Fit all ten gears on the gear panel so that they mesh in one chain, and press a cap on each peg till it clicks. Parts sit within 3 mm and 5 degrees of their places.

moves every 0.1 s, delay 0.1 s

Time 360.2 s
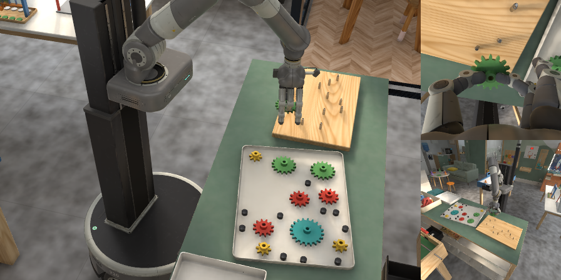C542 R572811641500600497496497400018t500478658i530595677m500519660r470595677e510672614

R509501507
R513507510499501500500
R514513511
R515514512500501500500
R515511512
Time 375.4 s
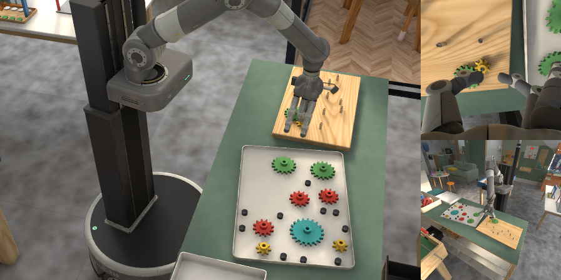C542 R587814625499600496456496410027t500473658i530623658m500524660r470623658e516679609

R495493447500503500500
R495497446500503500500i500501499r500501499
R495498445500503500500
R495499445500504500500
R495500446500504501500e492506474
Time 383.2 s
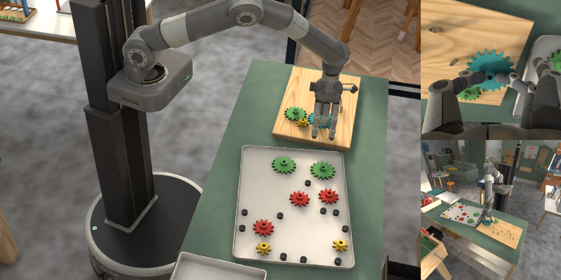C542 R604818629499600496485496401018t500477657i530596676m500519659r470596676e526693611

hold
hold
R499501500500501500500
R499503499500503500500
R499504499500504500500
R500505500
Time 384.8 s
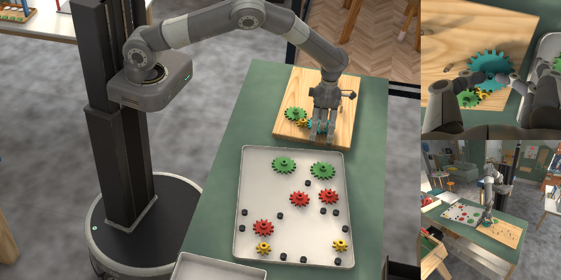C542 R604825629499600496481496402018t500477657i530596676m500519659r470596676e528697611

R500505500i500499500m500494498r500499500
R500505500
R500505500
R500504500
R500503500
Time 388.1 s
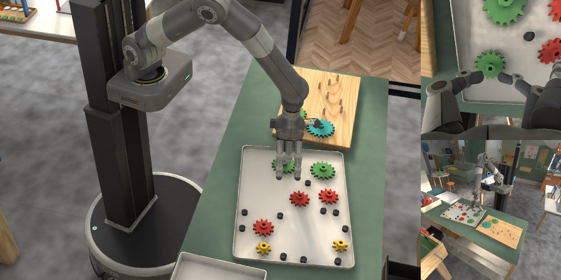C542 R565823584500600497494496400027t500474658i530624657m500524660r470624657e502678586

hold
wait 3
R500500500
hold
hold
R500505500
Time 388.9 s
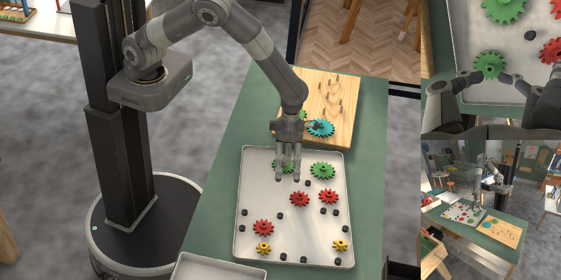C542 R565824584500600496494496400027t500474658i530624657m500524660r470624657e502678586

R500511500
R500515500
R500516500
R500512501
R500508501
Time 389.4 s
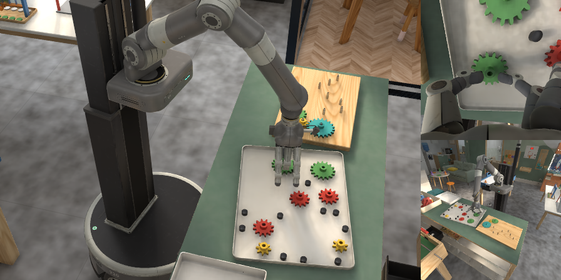C542 R565830584500600496494496400027t500474658i530624657m500524660r470624657e506682585

R500504500
hold
hold
R499500500t500504500m500496500
R499501500t500505500m500495500
R500501500m500495500
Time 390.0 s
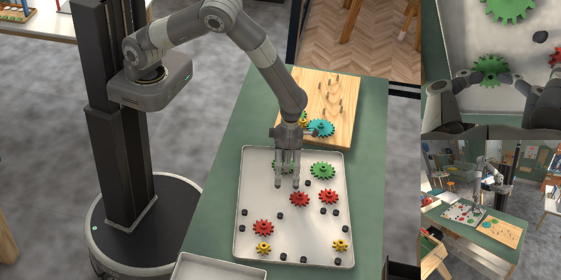C542 R565832584500600496494496400024t500475658i530624657m500523660r470624657e507683585

R500501500t500504500m500495500
R500501500t500499499m500498499
Rt500501498i500496503m500495497r500496503
Rt500503498i500493506m500493496r500493506
Ri500492506r500492506
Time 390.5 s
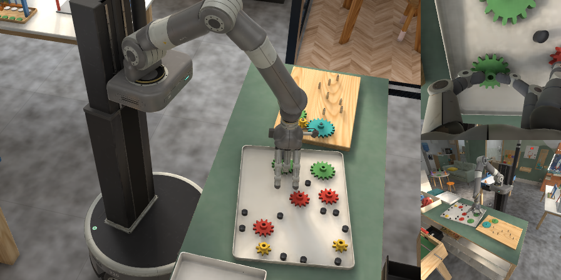C542 R565833584500600496494496400019t500477657i530621660m500519659r470621660e507683585

R500499500t500504498i500492506m500493497r500492506
R500494500t500504498i500492506r500492506
R500487500i500492505r500492505
R500477500i500492505r500492505
R502470502500499500500i500492505m500493497r500492505
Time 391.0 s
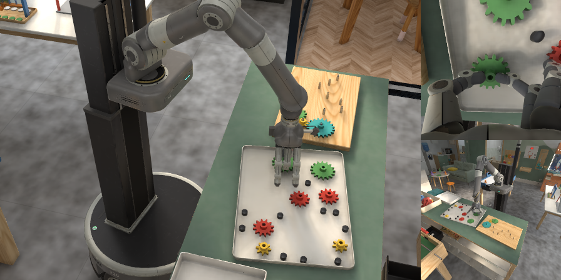C542 R565827584500600496494496400018t500477657i530609669m500519659r470609669e504680586

R509466512500495500500i500492505r500492505e488484506
R516467524500490501500i500492505r500492505e493488509
R523475533500486501500i500491504r500491504
R527483539500484500500
R528491542500484500500
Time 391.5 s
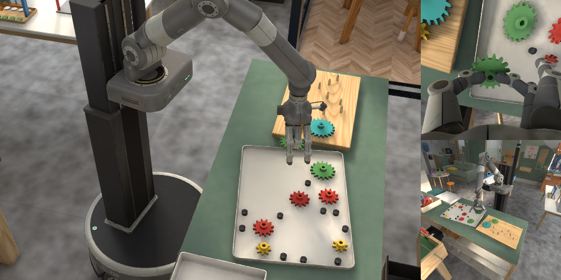C542 R575812597501600496514496401018t500477657i530597675m500519659r470597675e503675592

R528495542500483500500t500504498i500498501r500498501
R529498542500483500500e521513511
R529499542500483500500
R529500542500483500500
R528500543500483500500
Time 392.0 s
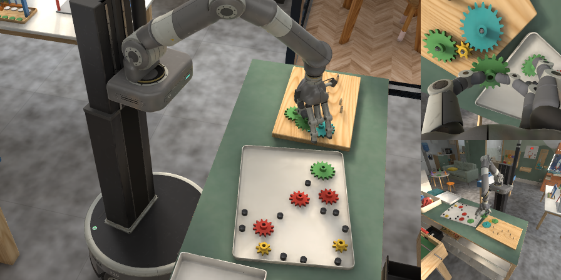C542 R591811621501600496545496411018t500478657i530595676m500519659r470595676e515682600

R528501542500483500500
R528502541501483499500
R527504540501484499500e520522517
R525506538500485499500e520524517
R521509531500487499500
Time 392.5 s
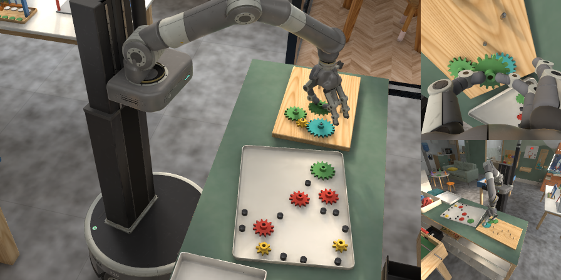C542 R606813643502600497570496429018t500478657i530595676m500519659r470595676e526693611

R516511524500490499500
R510512514500494499500
R505511507
R502507502
R501502500
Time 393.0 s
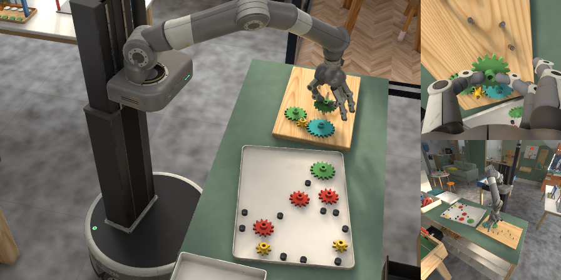C542 R611818651503600497577496437018t500478657i530595676m500519659r470595676e531700616

hold
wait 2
R499500500
R499502500500504500500
R499504500500507500500
R499505500
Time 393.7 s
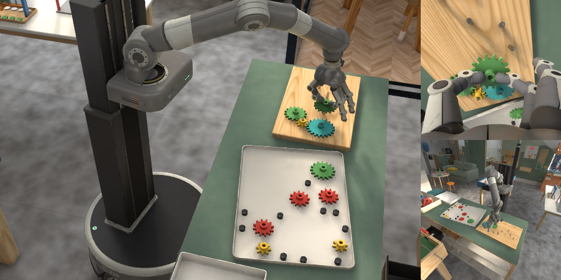C542 R611819651503600497574496433018t500478657i530595676m500519659r470595676e531701616

R499505500500501500500
R500505500
R500505500
R500505500
R500504500
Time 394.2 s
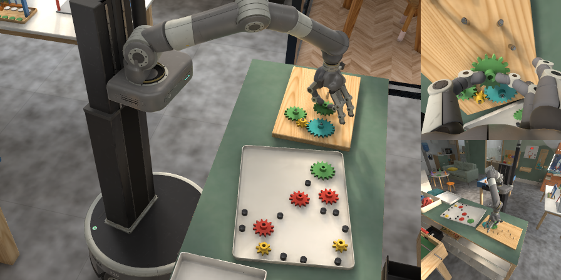C542 R611822650503600497573496432018t500478657i530595676m500519659r470595676e532702616

R500504500
R500505500
R500505500
R500505500
R499505500
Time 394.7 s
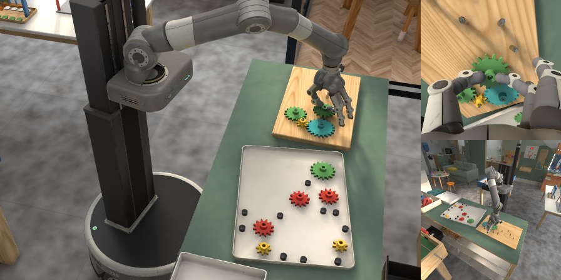C542 R611825651503600497573496432018t500478657i530595676m500519659r470595676e533704616

R499505500
R500504500
R500504500
R500505500
R500505500
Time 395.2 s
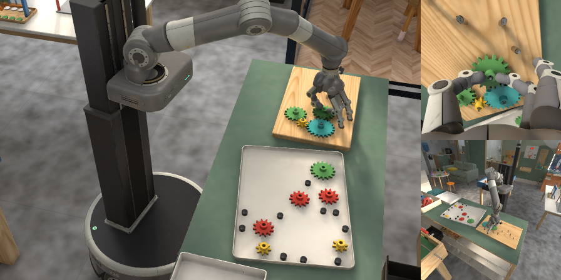C542 R611828651503600497573496432018t500478657i530595676m500519659r470595676e534705617

hold
hold
R500500499t500502500m500496499
R500499499t500500501m500499500
R500499500t500498500m500501500
Rt500497499m500503499
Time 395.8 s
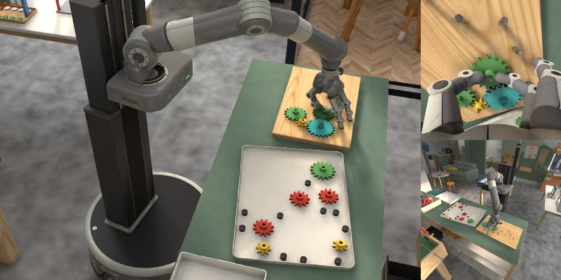C542 R611828651503600497573495432019t500477658i530595676m500519660r470595676e534705617

Rt500497499m500503499
hold
R500499500
R500493500
R499486499i500504498m500501500r500504498
R498477497500501500500t500500501i500515492m500501501r500515492
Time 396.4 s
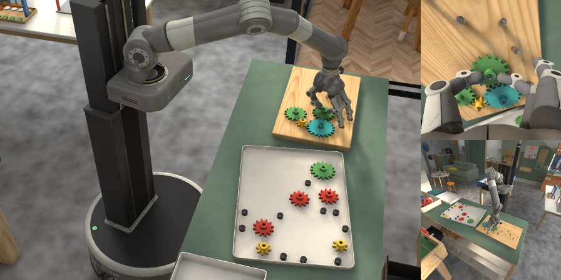C542 R611825651503600497573496432025t500474657i530595676m500523659r470595676e533703617

R497471492i500520489m500502501r500520489e491484491
R493472477500503500500t500500501i500520488r500520488
R487479461500506501500i500516489r500516489
R484486452501507501500i500511492r500511492
R483492450501508501500
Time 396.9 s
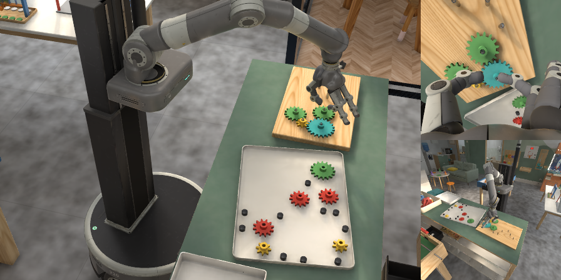C542 R606812635503600497567496426027t500474658i530621660m500524660r470621660e525692607

R483497449500508501500i500503497r500503497
R483499449500507500500i500502498r500502498e483490474
R482500450500508500500i500503497r500503497e483492474
R482500449500508501500e483493476
R483499449500508501500e483494478
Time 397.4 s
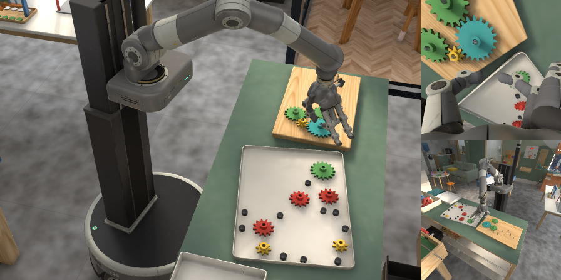C542 R596812607502600497555496417027t500474658i530622660m500524660r470622660e515686593

R483500449500508500500e483495479
R482500449500507500500e483495480
R483500449500507500500e484497480
R484500449499508500500e485499481
R482501449499508501500
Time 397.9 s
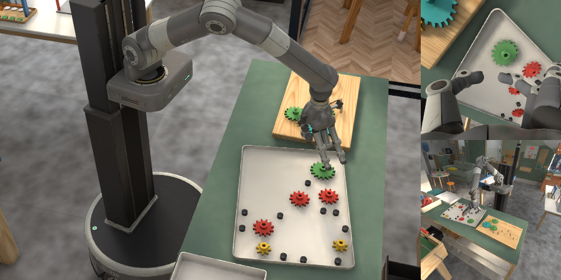C542 R586812579502600496542496410027t500474658i530622659m500524660r470622659e505684582

R482501449500508501500
R483503449500508500500
R484508451500507500500
R485512455500506500500e490511480
R488516463500506500500
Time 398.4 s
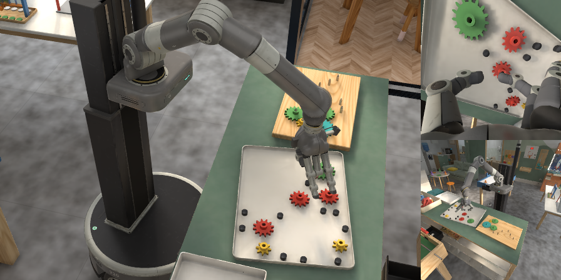C542 R577815552501600497530496405027t500474658i530622659m500524660r470622659e498687572

R490519473500505500500
R494519484
R497516493
R499510498499500500500
R500504500
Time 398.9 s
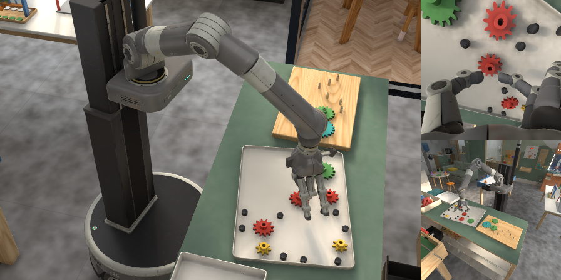C542 R574824544501600497525497403027t500474658i530622659m500524660r470622659e499693567

hold
R500500500
hold
hold
R500505500
R500511500
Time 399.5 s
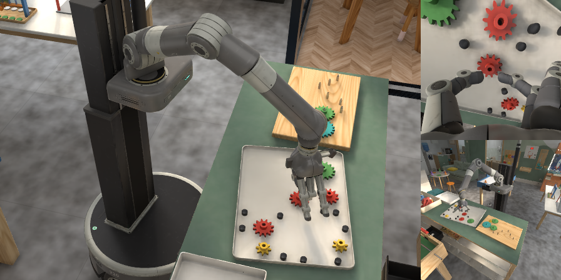C542 R574825544501600496525496403027t500474658i530622659m500524660r470622659e499693567

R500515500
R500515500
R500512500
R500509500
hold
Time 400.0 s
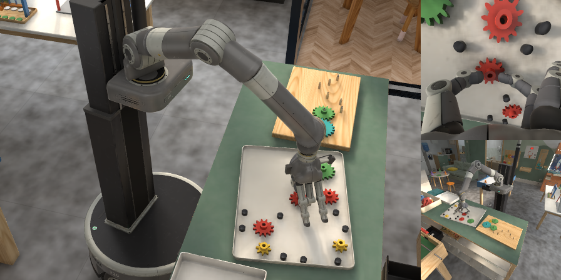C542 R574832544501600496525496403027t500474658i530622659m500524660r470622659e502698566

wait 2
R500500500
Rt500504500i500503497m500496500r500503497
Rt500505500m500495500
R500501500m500495500
Rt500504500i500503497m500495500r500503497
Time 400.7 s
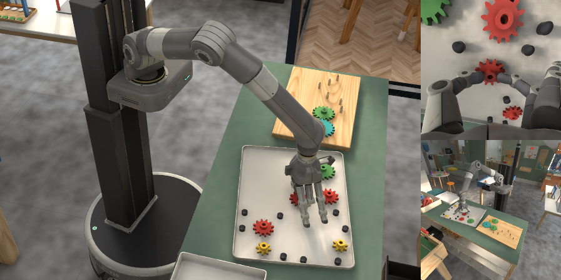C542 R574832544501600496525496403021t500477658i530622660m500521660r470622660e502698566

R500501500t500498500m500499500
Rt500500499i500502498m500497498r500502498
Rt500502498i500498502m500494496r500498502
Ri500494505m500493496r500494505
Rt500504498i500492506m500493497r500492506
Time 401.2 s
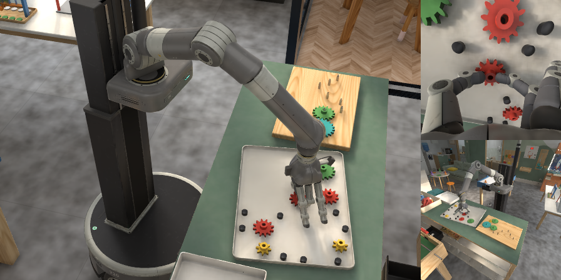C542 R574833544501600496525496403018t500477657i530618663m500519659r470618663e502698566

R500499500t500504499i500492506r500492506
R500494500i500493505m500494498r500493505
R500486500i500494504r500494504
R500476501t500505498i500495503m500493498r500495503e491486502
R502469504e490483504
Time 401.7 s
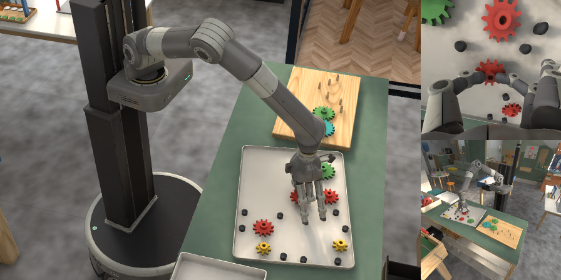C542 R574827544501600496525496403018t500478657i530608670m500518659r470608670e500694567

R508465514500499500500i500496502r500496502
R514467528500498500500i500496502r500495502
R519475540500497500500i500495503r500495503
R522485545500497501500i500495503r500495503
R523492547500497501500r500494503
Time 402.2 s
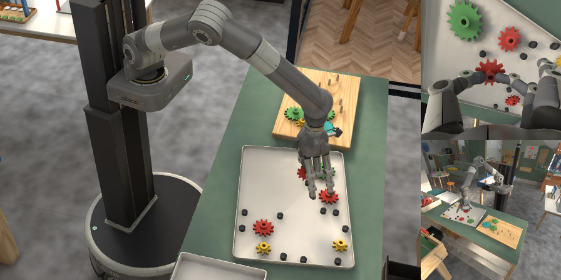C542 R582812560501600496529496404017t500478657i530602674m500518660r470601674e502685576

R524496548501497500500i500498501r500497501e516501517
R524498548501497500500e517504516
R524499548500497500500r500498500e519505519
R524500549500496500500e519506520
R524500549500496500500e519507521
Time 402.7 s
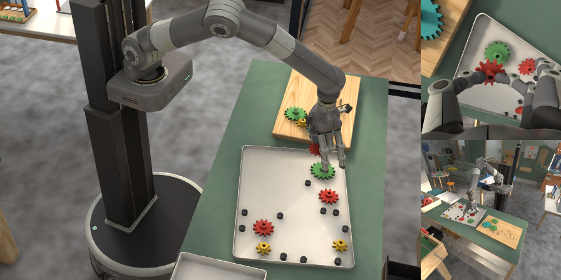C542 R595811587501600496535496406017t500478657i530599675m500518660r470596676e512687587

R523500547500497499500e519508522
R523500547500497499500e519509523
R524500548500496500500e519511524
R524500548500496500500e520513525
R523500548500497500500e518514526
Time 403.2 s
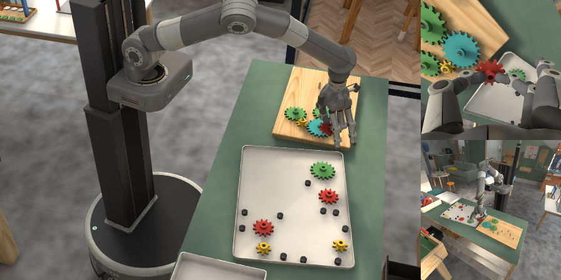C542 R609811613501600496541496409017t500478657i530599675m500518660r470595676e523693600

R523500548500497499500
R524501548500497499500
R523502548500497500500
R523504546500497499500
R521506543500497499500
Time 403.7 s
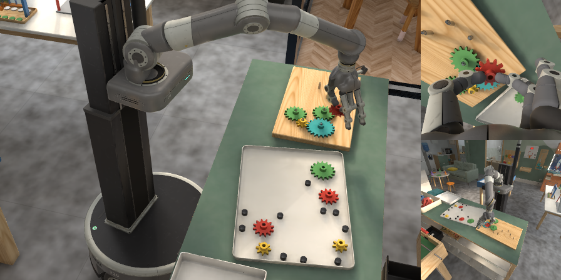C542 R622812639501600496546496411017t500478657i530599675m500518660r470595676e533704617

R517508536501497499500
R514511528
R509513516500499499500
R505512508
R502507503500499500500
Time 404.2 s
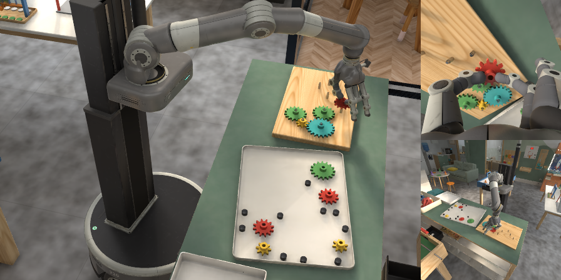C542 R628818653502600496549496413017t500478657i530599675m500518660r470595676e538715627

R500502500
hold
R500500500
hold
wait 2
R499501500500499500500
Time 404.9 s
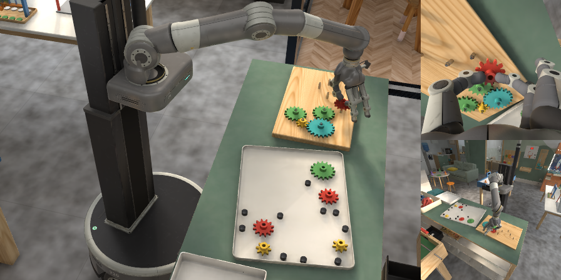C542 R628819653502600497549496413017t500478657i530599675m500518660r470595676e538716628

R500503500500497500500e500503496
R500505500
R500506499500499500500
R500505500
R500505500
